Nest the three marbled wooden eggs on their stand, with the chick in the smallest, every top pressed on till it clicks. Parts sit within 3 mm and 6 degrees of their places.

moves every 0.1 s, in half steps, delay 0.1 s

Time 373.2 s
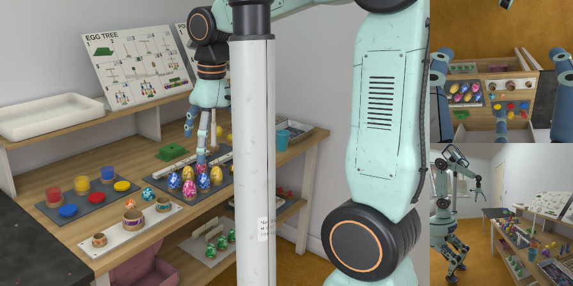C523 R500581444499600500403499475142t500418647i571541647m429541647e562496388

hold
B502499502
B506495506
B513490512
B520486519
B527482525
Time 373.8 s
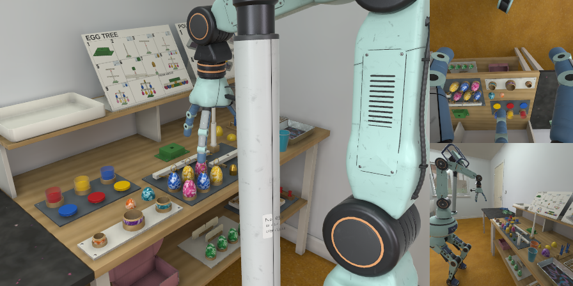C523 R500581447499600501404500472142t500418647i571541647m429541647e563496391

B532478531
B537475535
B542471540
B546469543
B549468546
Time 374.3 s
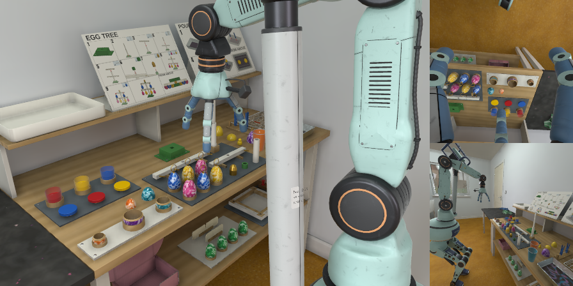C523 R499581463499600500409500458142t500418647i571541647m429541647e570496419

B551467548
B552465549
B552465549
B553465550
B551467548
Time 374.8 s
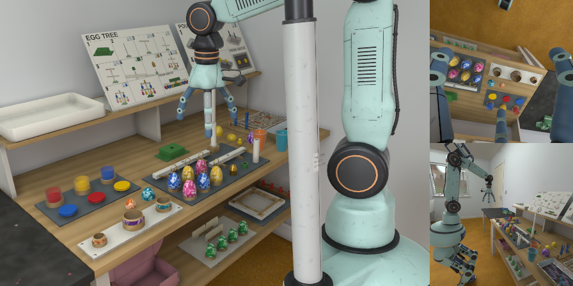C523 R495581483499600500418500442142t500418647i571541647m429541647e573496452

B549468546
B545470543
B541472539
B536475535
B532478531
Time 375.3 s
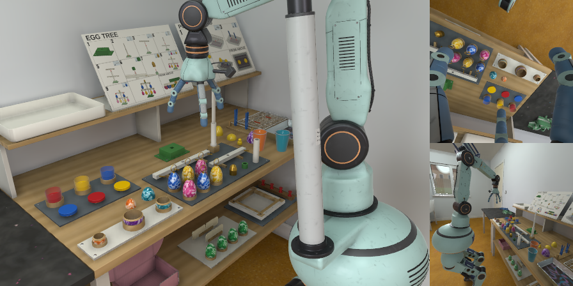C523 R489581499499600500429500430142t500418647i571541647m429541647e571496481

B526482525
B520486519
B513490513
B506495506
hold
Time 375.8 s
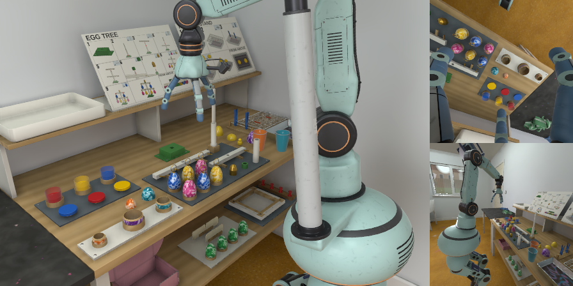C523 R485581506499600500433499426142t500418647i571541647m429541647e568496492

hold
hold
hold
R503500503t500501500i499500500m501500500
R510500510500502500500t500512500i490494500m510494500
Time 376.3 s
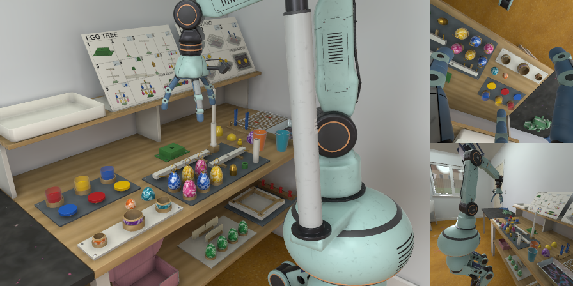C523 R486581505499600500433499426142t500418647i571541647m429541647e568496492

R520500520500504500500
R537500540500508500500t500511499i491495499m509495499
R554500557500512500500t500507499i491495499m509495499
R564506575500514500500t500506500i490495500m510495500
R565512585501516499500t500505500i490494500m510494500
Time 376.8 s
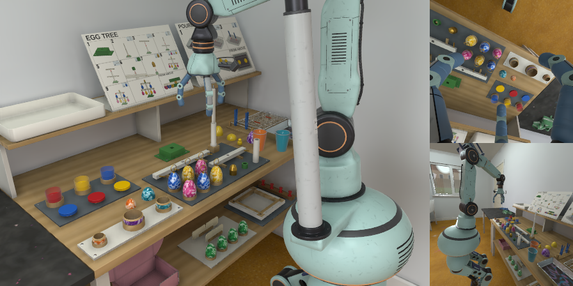C523 R497582518499600499427499432112t500434646i555532646m445532646e575496489

R559522591501516499500t500506500i489494500m511494500
R551532593501516499500t500507500i490494500m510494500
R539544596501516499500t500508500i490494500m510494500
R528552596503516497500t500508500i490494500m510494500
R522556596503516497500t500508500i490494500m510494500
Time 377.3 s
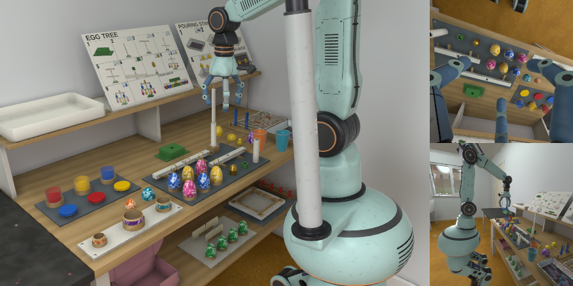C523 R509591543499600499418499443082t500445647i540523647m460523647e568496489

R521558595501516499500t500509500i490494500m510494500
R520558593501516499500t500510500i490494500m510494500
R518560595503516500500t500512500i490494500m510494500
R520560596503516500500t500512500i490494500m510494500
R521560595501516499500t500512500i496497500m504497500
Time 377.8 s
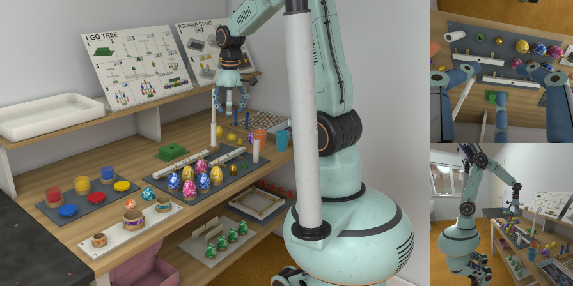C523 R514607568500600499410499456050t500461647i526515647m474515647e556501506

R518560595503518500500t500512500i496497500m504497500
R518560595503516500500t500506500i499499500m501499500
R520558593503516500500t500506498i488494496m512494496
R521560595501516499500t500504500i498500500m502500500
R518560595501516499500t500507498i492496497m508496497
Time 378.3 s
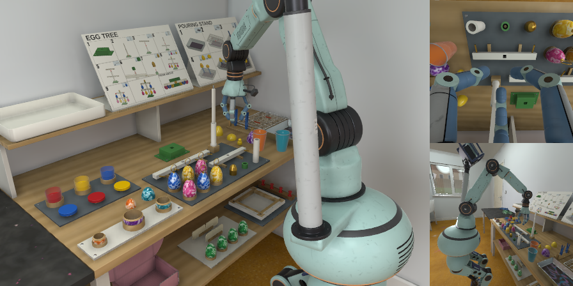C523 R519621591500600499405499470030t500473646i518510645m482510645e550510524

R518560595503516500500t500515495i485491492m515491492
R518560595503516500500t500500501i504502501m496502501
R518560595503516500500
R517560591503516500500
R517560585503516500500
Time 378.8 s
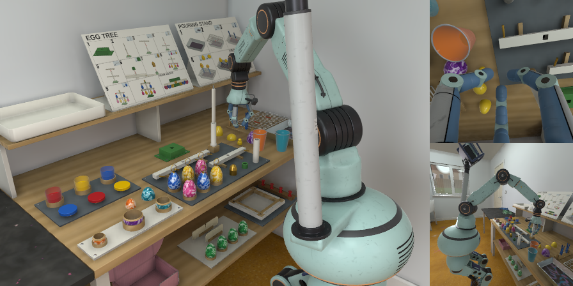C523 R525638619500600499401500485030t500476646i519511646m481511646e547531549

R514554571503514500500
R510546552503510500500
R504536533
R501526516
R500514506
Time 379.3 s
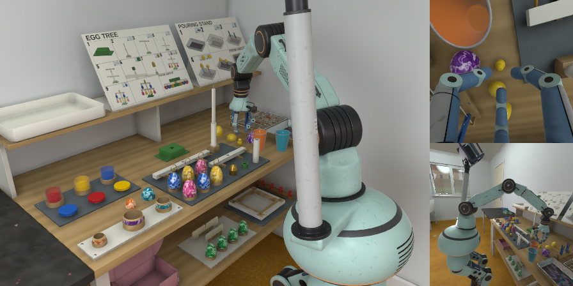C523 R528649632500600500400500493033t500475647i521512646m479512646e548545559

hold
R500500500500500500500
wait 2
R500508500
R501518499
R501528499
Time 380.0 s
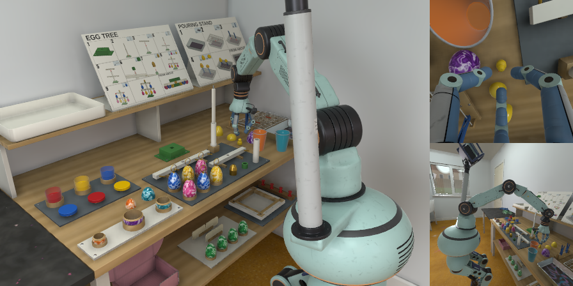C523 R528650632500600500400500493033t500475647i521512646m479512646e548545559

R500534500
R500532500
R500526500
R500520500
R500512500
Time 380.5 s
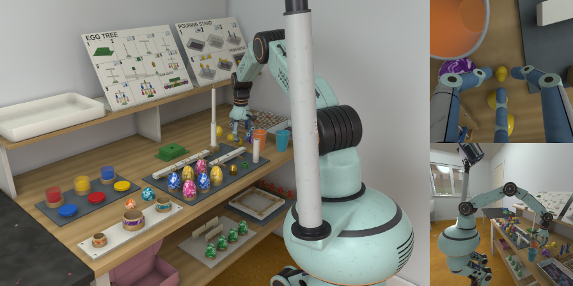C523 R528659632500600500400500493033t500475647i521512646m479512646e547550562

hold
R500502500
hold
R500500500
Rt500505500i496498500m504498500
hold
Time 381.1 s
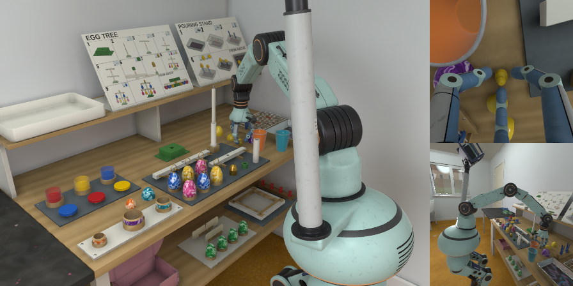C523 R528660632500600500400500493033t500475647i521512646m479512646e547550562

Rt500505500i496498500m504498500
Rt500505500i496498500m504498500
Rt500505500i496498500m504498500
Rt500505500i496498500m504498500
Rt500505500i496497500m504497500
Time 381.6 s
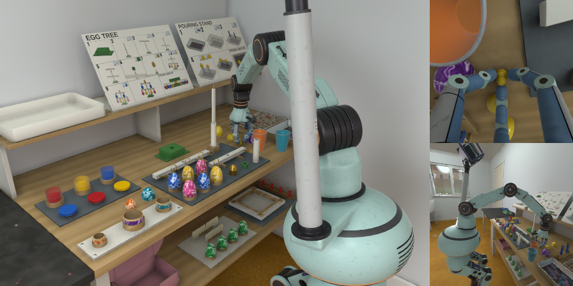C523 R528660632500600500400500493019t500484647i515509646m485509646e547550562

Rt500505500i496497500m504497500
Rt500505500i496497500m504497500
Rt500505500i496497500m504498500
Rt500503498i497498498m504498498
Rt500504497i495497496m505497496
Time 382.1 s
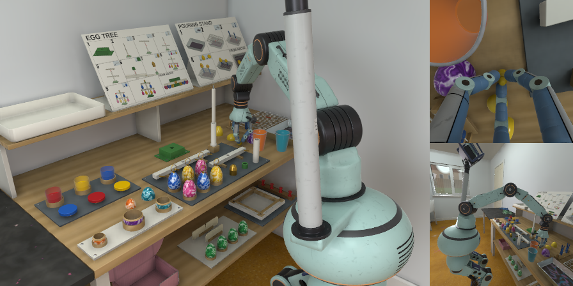C523 R528660632500600500400500493010t500489648i512507648m488507648e547550562

R500498500
R500488500i495498497m504497497
R497472494
R490456476
R482446453500502500500
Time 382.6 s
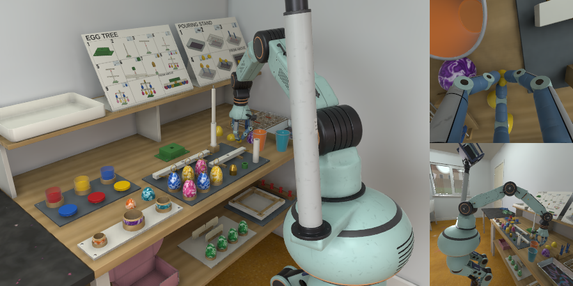C523 R527654630500600500400500493009t500489646i511507646m488507646e547546559

R472446429500504500500
R465452414
R462456405497504500500
R461460404497504500500
R461462404500504500500
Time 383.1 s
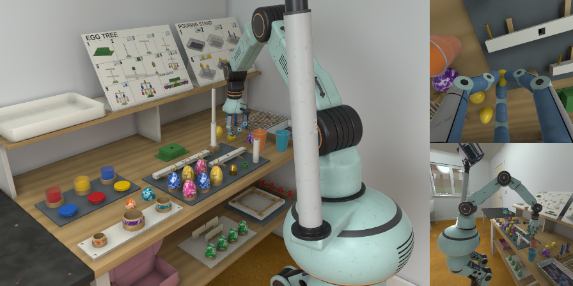C523 R519643610500600501400500496009t500489646i511507646m488507646e544530547

R459462402500506500500
R459462402497506500500
R461462404497504500500
R461464404497504500500
R458466404497504500500
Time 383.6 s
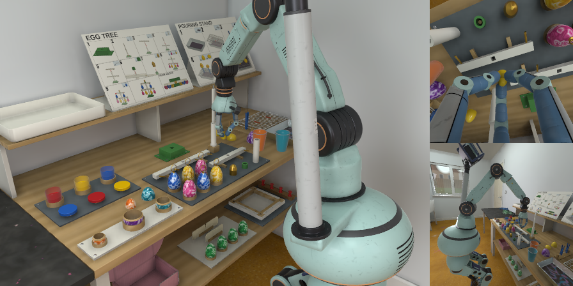C523 R508632583500600501400500501009t500489646i511507646m488507646e543515528

R452470404497504500500
R448476405499504499500
R442484405499504499500i496497498m505498498
R438490409499504501500
R434494411499504501500
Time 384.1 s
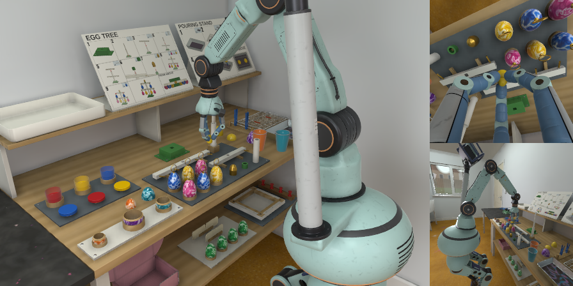C523 R495626557500600501400500505009t500489646i511507646m488507646e543507513

R434498411497504500500
R432500412497504500500
R431500414499504501500
R431500411499504501500
R431500411499504501500
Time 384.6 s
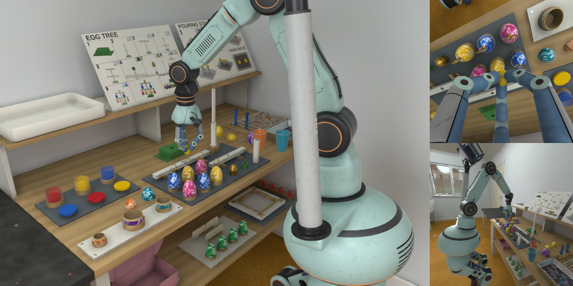C523 R477625533500600501400500509009t500489646i512507646m488507646e538507506

R431502414499506501500
R431502414
R432502412499504501500
R432500412499504501500
R432500412499504501500
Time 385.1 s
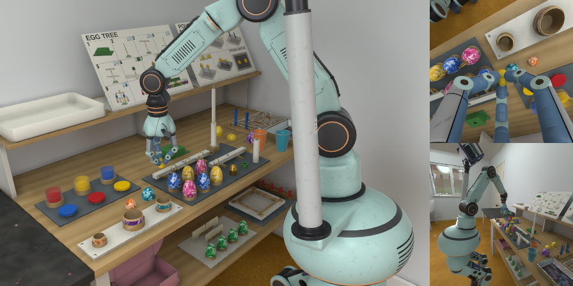C523 R458625509500600501401500513009t500489646i512507646m488507646e528511500

R434502414499504501500
R432502412499504501500
R432500412500504500500
R432500412500504500500
R432504412499504501500
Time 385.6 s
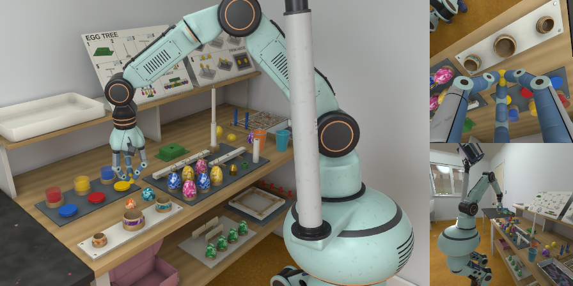C523 R438625482501600501402500517009t500489646i512507646m488507646e513521489

R434512416499504501500
R436524419499504501500
R449550432499504501500
R460570449
R477574472
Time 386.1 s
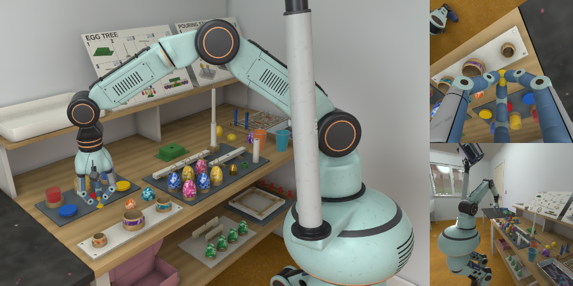C523 R423635463501600500402501521009t500489646i512507646m488507646e499536478

R492566489
R499548499
R500530503
R499514501
hold
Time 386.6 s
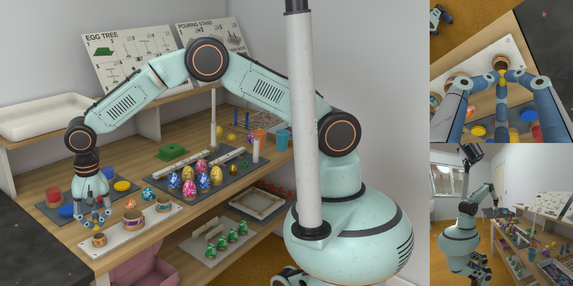C523 R422647461500600500402500521009t500489646i512507646m488507646e496542477

hold
hold
R503510500
R506520500
R504526499
R503526500
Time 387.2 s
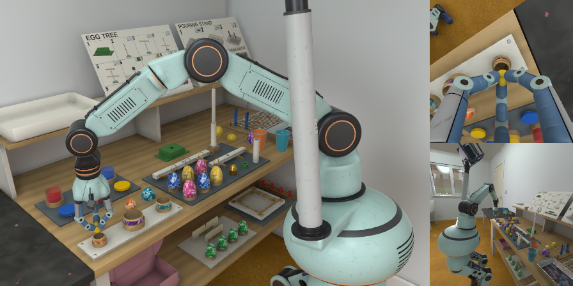C523 R422649461500600500402500521009t500489646i512507646m488507646e495544477

R500524500
R500518500
R500514500
R500510500t500502499i496499499m503498499
Rt500501500i499500500m501499500
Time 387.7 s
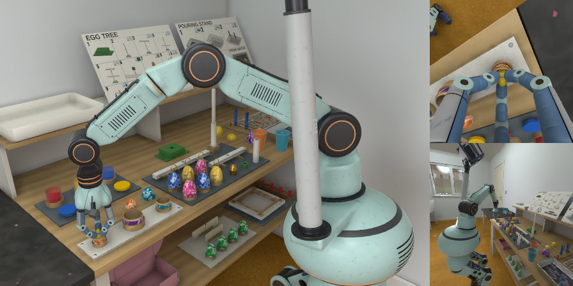C523 R423655461500600500402500521009t500489646i512507646m488507646e494546477

Rt500499500i501500500m499501500
Rt500497500i503501500m497502500
Rt500495500i504502500m496502500
Ri504502500
Rm497502500
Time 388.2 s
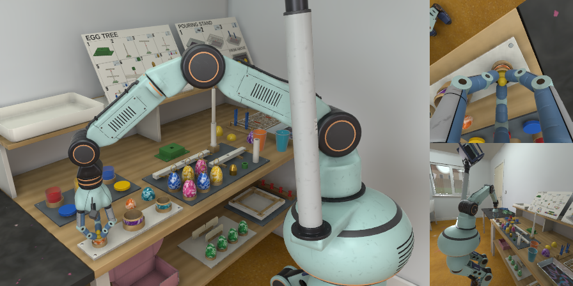C523 R422655461500600500402500521015t500485646i514508646m486508646e494546477

Ri503502500
Ri501500500m498501500
Ri499499500m499500500
hold
hold
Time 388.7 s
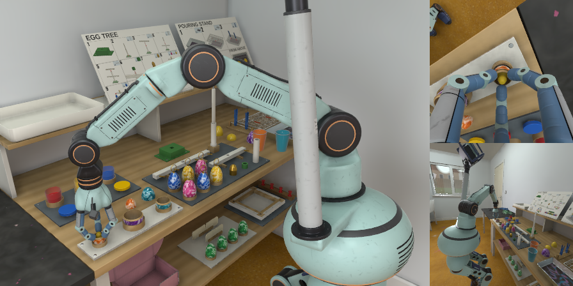C523 R422655461500600500402500521020t500484647i516509646m483510646e494546477

R500486503t500486500i510506500m490506500
R503472508m489506500
R508464531m492505500
R513462561
R520472588i502501500
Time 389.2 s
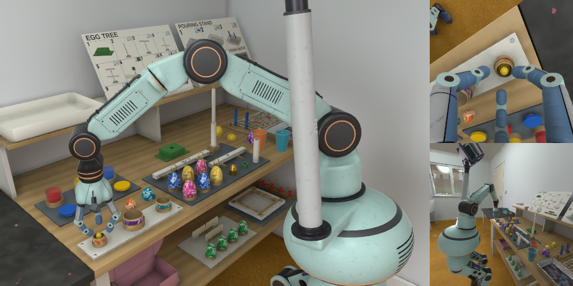C523 R424649466500600500402500521043t500471647i525514646m474515646e497540481

R522486602t500499500
R524494609
R524496609
R524502606
R522508599
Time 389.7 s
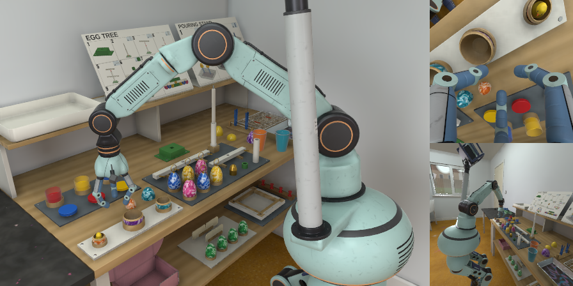C523 R430646494500600500402500521045t500469647i526515646m474515646e502535495

R518520581
R511528557
R506530531
R503524511
R500514503
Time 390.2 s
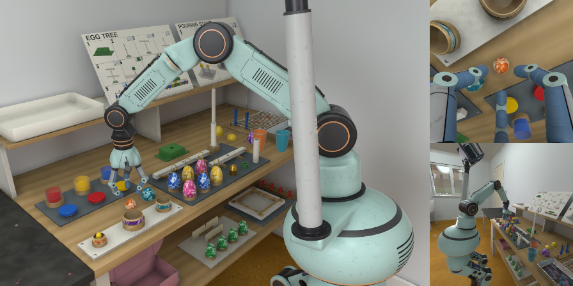C523 R433651510500600500402500521045t500469647i526515646m474515646e502537502

R500504500
hold
hold
R500508500
R499516501
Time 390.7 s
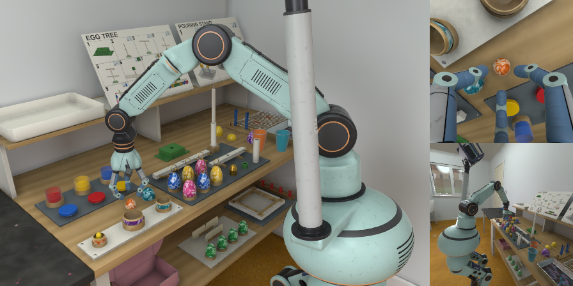C523 R433653510500600500402500521045t500469647i526515646m474515646e501538502

R499526501
R500532500
R500530500
R500526500
R500518500
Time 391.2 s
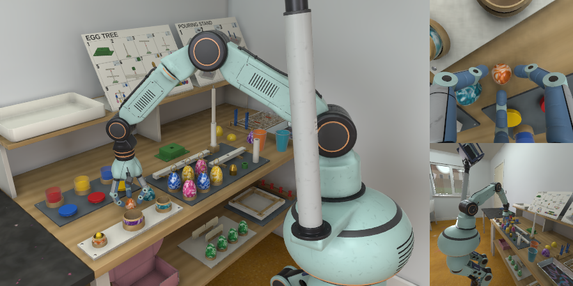C523 R433661510500600500402500521045t500469647i526515646m474515646e498542502

R500512500
hold
hold
hold
Rt500505500i496498500m503498500
hold
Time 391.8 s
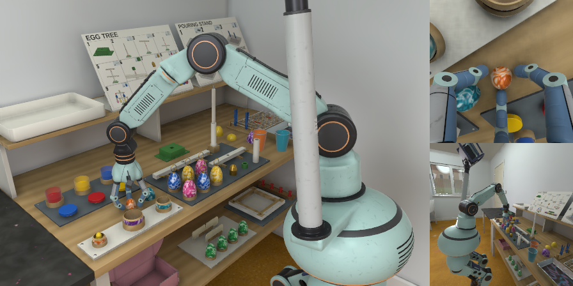C523 R433663510500600500402500521043t500470647i526515646m474515646e498543502

Rt500505500m503498500
Rt500505500i496498500m503498500
Rt500505500m503498500
Rt500505500i496498500m503498500
Rt500505500i496498500m504498500
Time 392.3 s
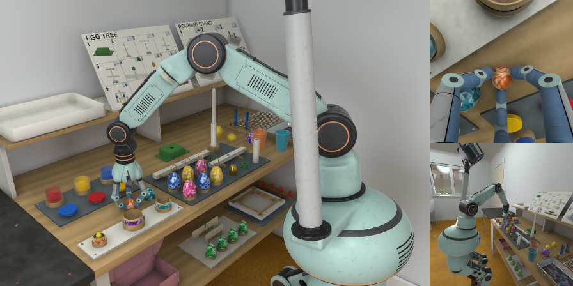C523 R433663510500600500402500521030t500479647i520512646m479512646e498543502

Rt500505500i496498500
Rt500501499i499499499m501499499
Rt500504497i495496497m505497497
Rt500506497i492495496m508495496
hold
R499494499
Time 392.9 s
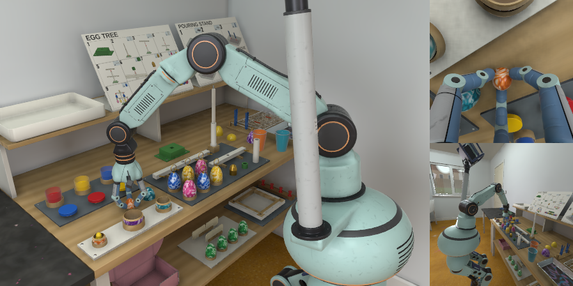C523 R433663510500600500402500521027t500480646i519511646m480512646e498543502

R499480496
R496464482
R492452460
R486448435
R480450415
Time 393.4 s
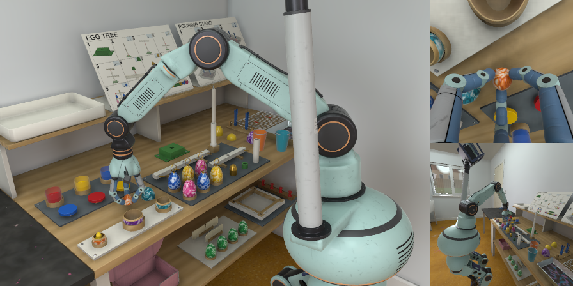C523 R432654504500600500402500521026t500481646i519511646m481511646e500538498

R478460404
R475474395
R476488394
R478498398
R479502408
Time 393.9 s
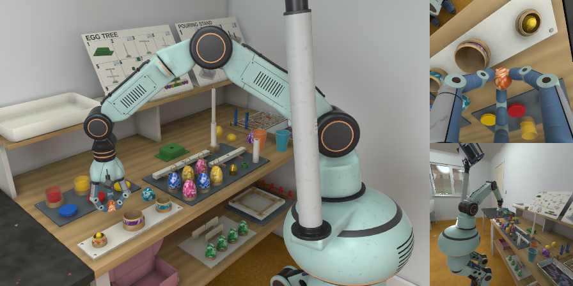C523 R426647477500600501402500521026t500481646i519511646m481511646e498539484

R483506424
R489508446
R493512467
R496510484
R497506494
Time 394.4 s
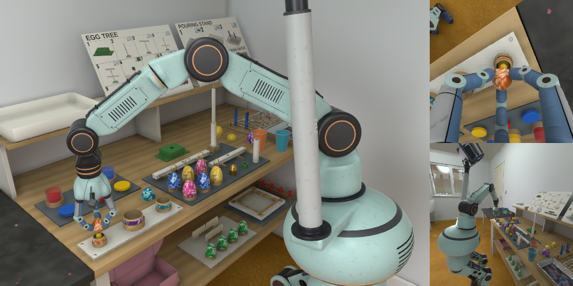C523 R422649461500600500402500521026t500481646i519511646m481511646e495543477

hold
hold
hold
R503510500
R503520500
R501522499
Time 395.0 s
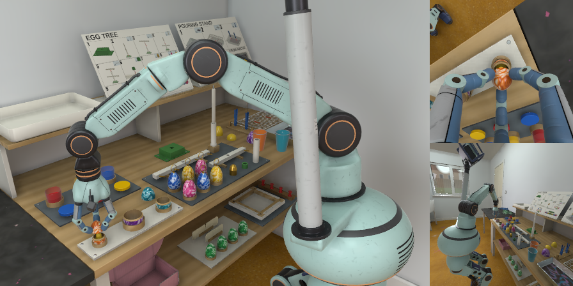C523 R422651461500600500402500521026t500481646i519511646m481511646e495544477

R500522500i492497497m506496498
R500518500
R500514500
R500510500
R500510500
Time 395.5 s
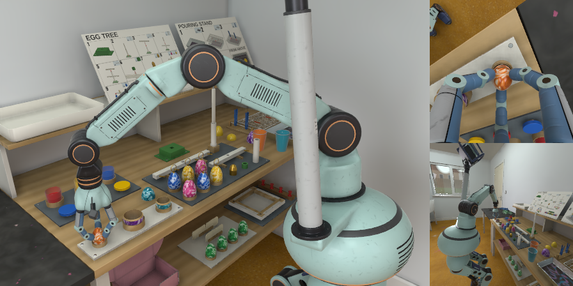C523 R422655461500600500402500521026t500481646i518512646m480511646e494546477

R500512500
R500514500
R500514500i494495497
R500514500500500500500
R501516501
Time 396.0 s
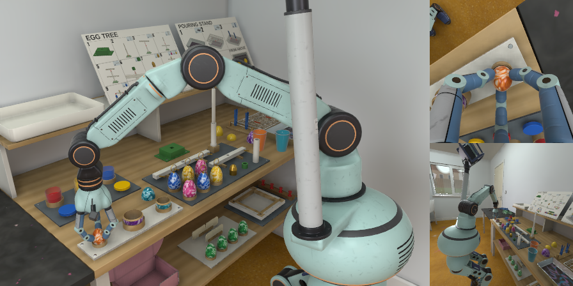C523 R422656461500600500402500521026t500481646i518511645m480511646e493547477

hold
R500514500t500505498i495497499m506497498
hold
R500512500
R500504500
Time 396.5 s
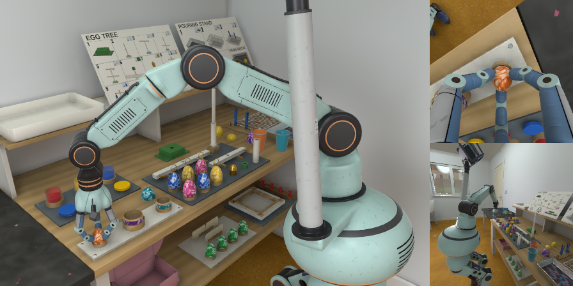C523 R422656461499600500402499521027t500481646i518511646m480511646e493547477

R500492500
R500482500i494496498
R501468501t500506498i493495497m507496498
R510450510
R521436521
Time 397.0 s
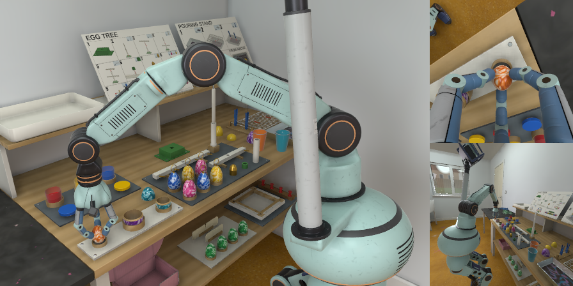C523 R423651461500600500402500521026t500481646i519511646m480512646e496542478

R541442544
R558460567
R566482578
R571496579
R572504581
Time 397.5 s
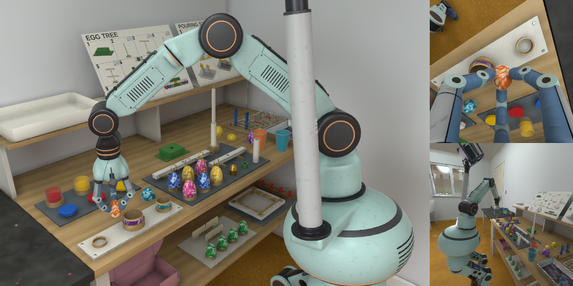C523 R434640475499600500402499521026t500481646i519511646m481512646e505529485

R572506581
R571506576
R566506572
R555508561
R542510548
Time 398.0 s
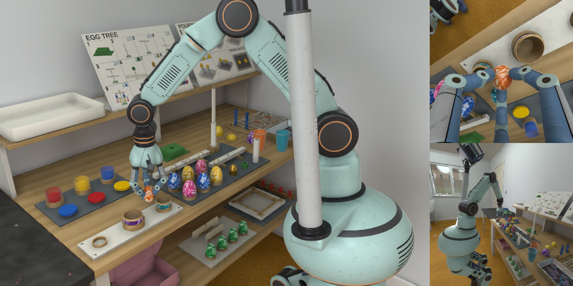C523 R455642498499600500402499521026t500481646i519511646m481512646e518518497

R528512531
R516512516
R504508507
Ri492497497m506495497
hold
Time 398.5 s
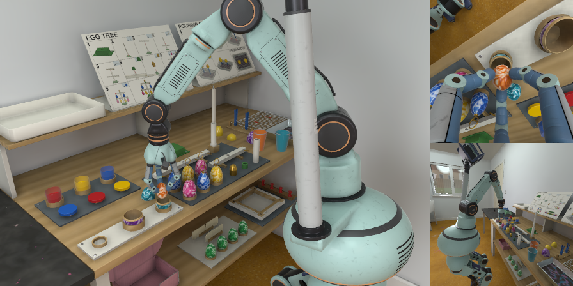C523 R460644504500600500402499521026t500481646i519511646m481512646e519518499

hold
hold
R503510500
R504522501
R503528500
